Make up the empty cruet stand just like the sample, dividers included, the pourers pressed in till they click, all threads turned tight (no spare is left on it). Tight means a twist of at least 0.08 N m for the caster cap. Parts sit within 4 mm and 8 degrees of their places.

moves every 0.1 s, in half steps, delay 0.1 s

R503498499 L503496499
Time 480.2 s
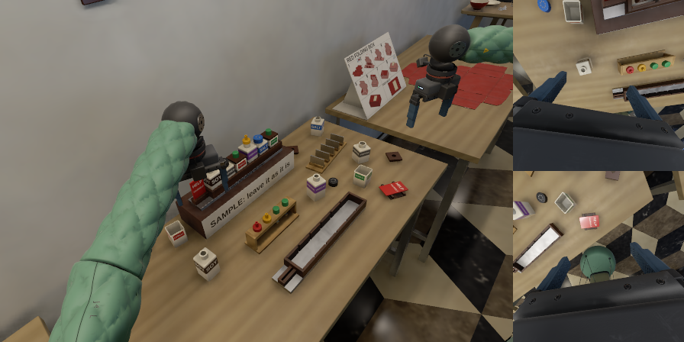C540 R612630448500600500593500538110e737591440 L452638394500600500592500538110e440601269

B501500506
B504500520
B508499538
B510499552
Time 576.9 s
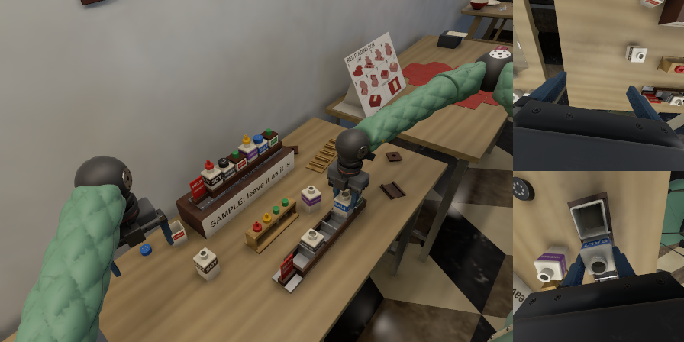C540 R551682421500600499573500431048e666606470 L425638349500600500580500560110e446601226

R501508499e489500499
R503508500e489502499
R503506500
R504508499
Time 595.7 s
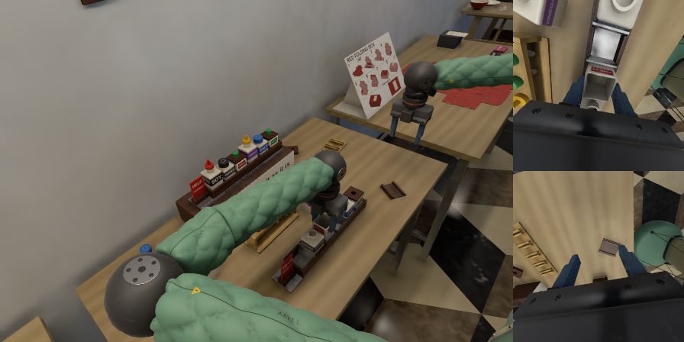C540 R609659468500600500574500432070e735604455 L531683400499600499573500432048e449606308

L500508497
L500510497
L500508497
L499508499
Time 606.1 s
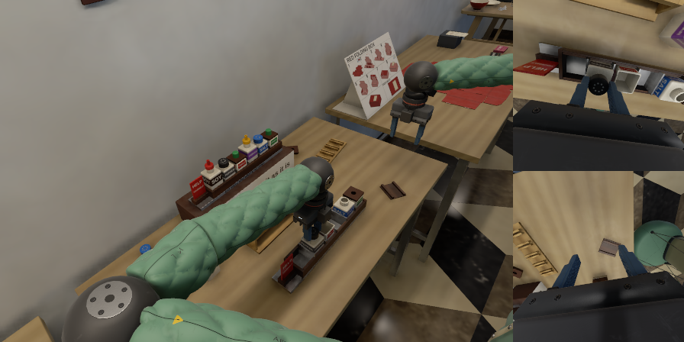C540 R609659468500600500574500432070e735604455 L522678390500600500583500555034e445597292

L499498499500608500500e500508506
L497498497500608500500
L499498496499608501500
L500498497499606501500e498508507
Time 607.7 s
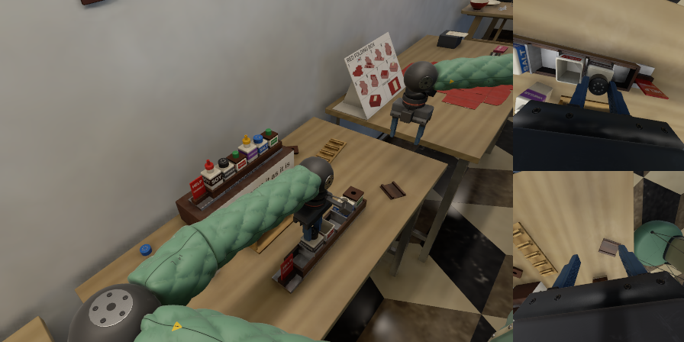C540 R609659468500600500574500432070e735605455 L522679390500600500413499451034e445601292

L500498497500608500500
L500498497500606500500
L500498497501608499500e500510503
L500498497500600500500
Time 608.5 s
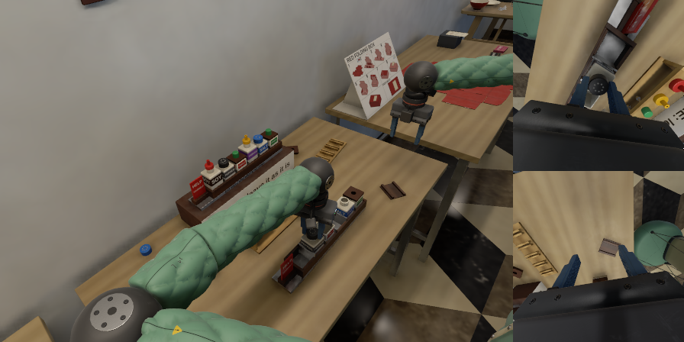C540 R609659468500600500574500432070e735605455 L522679390500600500410500544034e444603292

hold
L500498497500500500510
L500498497500500500506
hold
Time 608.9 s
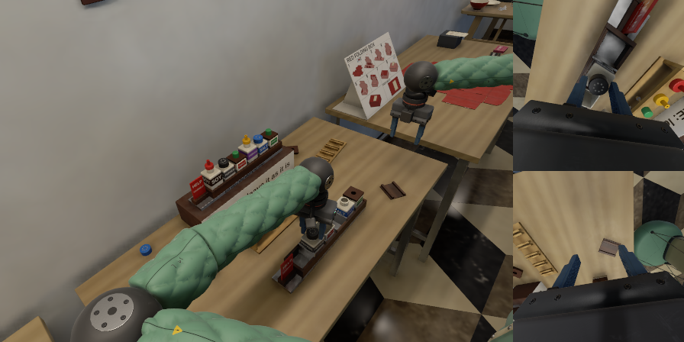C540 R609659468500600500574500432070e735605455 L522679390500600500410500544044e444603292

hold
L500498497500494500500
L500498497500456500500e501498507
L499498499501414501500
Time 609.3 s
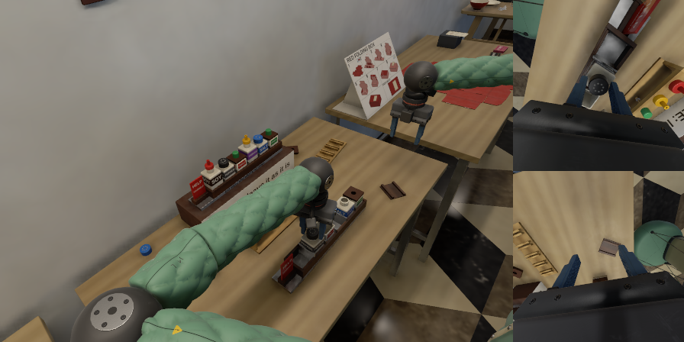C540 R609659468500600500574500432070e735605455 L522679390500600499406500533040e444603292

L499496499501392501500e502498509
L500498497500390500500
L500496497501390499500e502500506
L500498497500390500500
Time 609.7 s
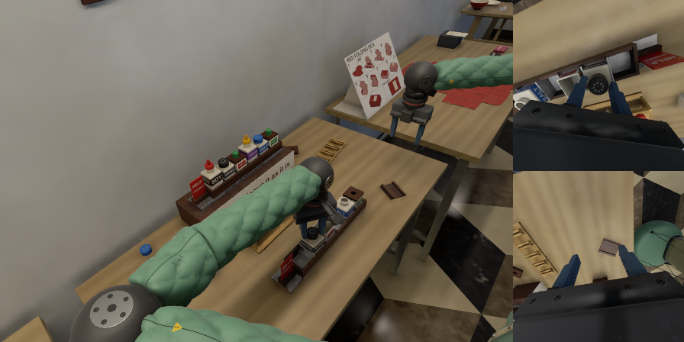C540 R609659468500600500574500432070e735604455 L522679390500600500410500456040e445602292

L500496497500390500500e501496504
L500498497500386500500
L500498497500386500500e502498509
L499498499500388500500
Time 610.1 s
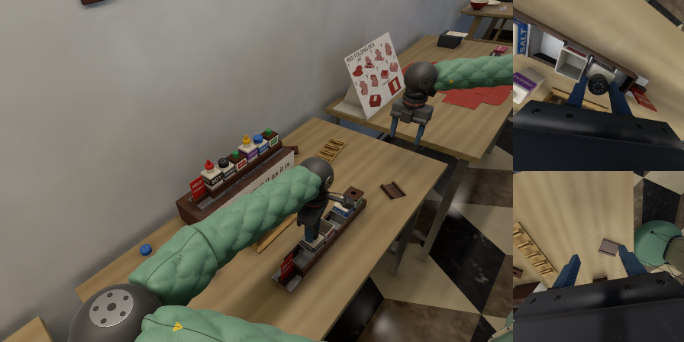C540 R609659468500600500574500432070e735605455 L522679390500600500471500404040e445601292

L499498499500390500500e502500509
L499500496500386500500
L500496497500388500500e501494504
L500496497500388500500
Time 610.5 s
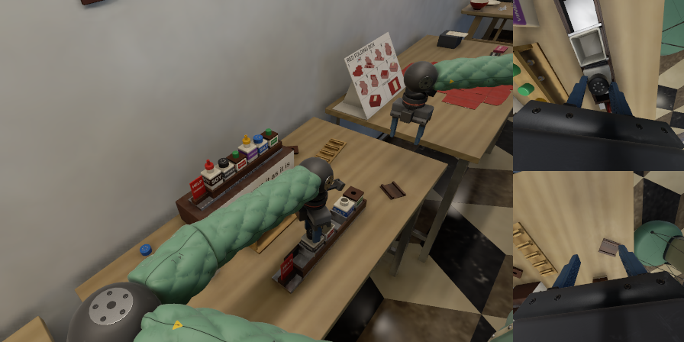C540 R609659468500600500574500432070e735605455 L522679390500600500557500418040e445600292

L500496497501390501500
L500498497500388500500e502500509
L499498499500390500500
L499498499500390500500e504498510
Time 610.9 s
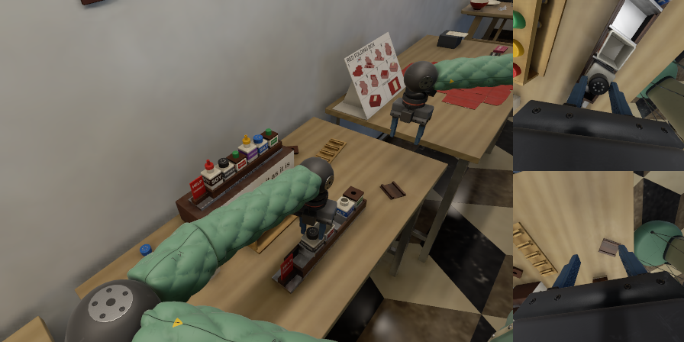C540 R609659468500600500574500432070e735604455 L522679390500600500597500475040e445598293

L500500497500388500500
L500496497500388500500e501494504
L500496497500386500500
L500496497500386500500
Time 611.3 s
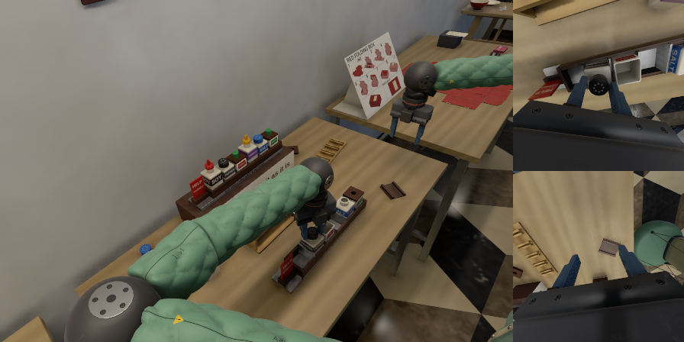C540 R609659468500600500574500432070e735605455 L522679390500600500585500553040e446597293

L500498497500388500500e501498507
L500498497501390501500
L500496497501390501500e501494504
L500498497501390499500
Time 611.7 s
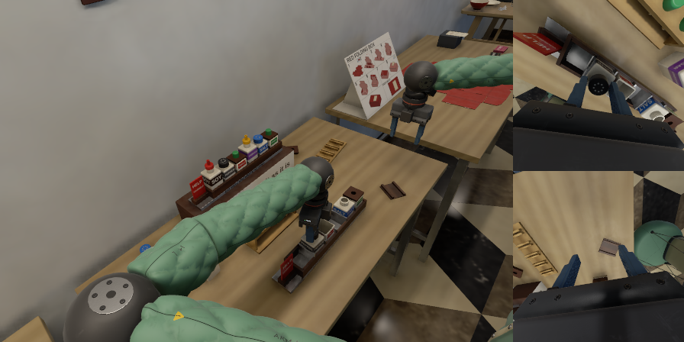C540 R609659468500600500574500432070e735604455 L522679390499600500520500598040e446595293

L499498499501388499500e502498506
L500498497500396500500
L500498497500434500500
hold
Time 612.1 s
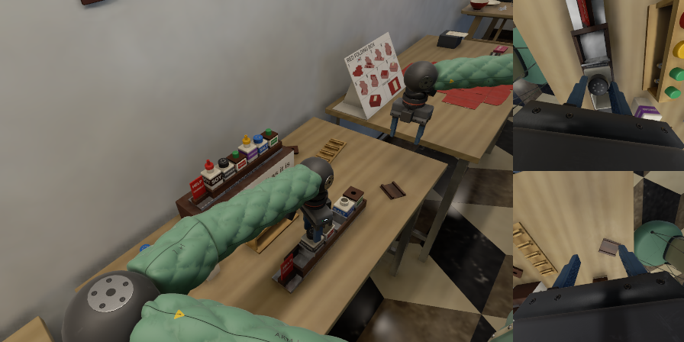C540 R609659468500600500574500432070e735605455 L522679390500600500453500588040e446595293

hold
L500496497500500500491
hold
L500498497
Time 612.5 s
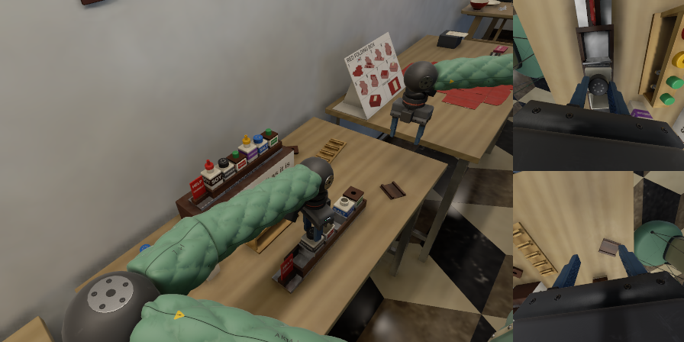C540 R609659468500600500574500432070e735605455 L522679390500600500451500587034e446595293

hold
L500498497500500500496
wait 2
L499498499500546500500e500504506
L499498499500590500500
L500498497500610500500e498508504
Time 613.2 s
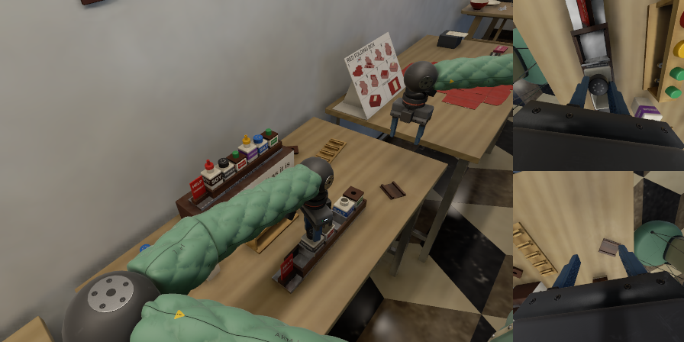C540 R609659468500600500574500432070e735605455 L522679390500600500480500598034e446595293

L500498497500612500500
L500498497500612500500e498508504
L500498497500610500500
L500498497500614500500e500512508
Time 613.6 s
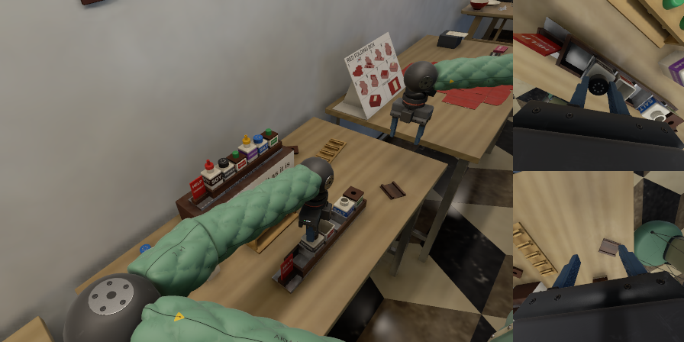C540 R609659468500600500574500432070e735605455 L522679390500600500566500575034e446596293

L500498497500612500500
L500498497500612500500e498508504
L499498496500610500500
L500498497500612500500e500510506
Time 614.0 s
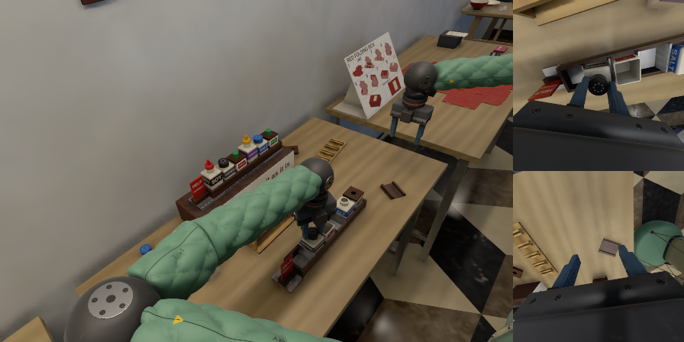C540 R609659468500600500574500432070e735605455 L522679390500600500599500513034e445598293

L499498499500610500500
L499498499500610500500e500508506
L499498496500610500500
L500498497500612500500e500508506
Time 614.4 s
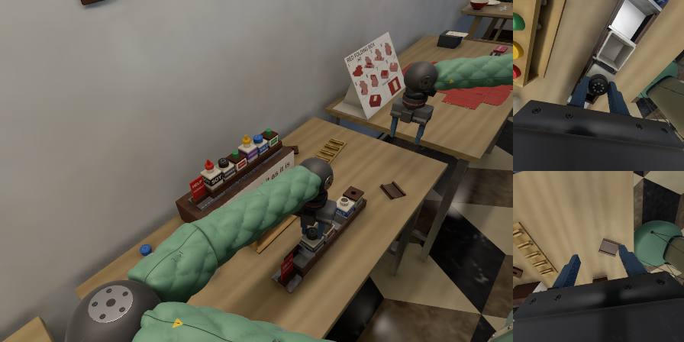C540 R609659468500600500574500432070e735605455 L522679390500600500578500438034e445599292

L500498497499612501500
L500498497500612503500e500506508
L500498497500612500500
L499498499500610500500e498506504
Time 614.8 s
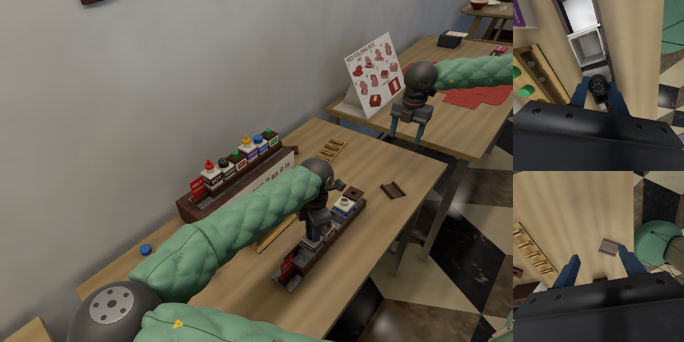C540 R609659468500600500574500432070e735604455 L522679390500600500508500400034e445600293

L499498499500610500500
L500498497500614500500
L500498497500610500500e500510506
L500498497500612500500
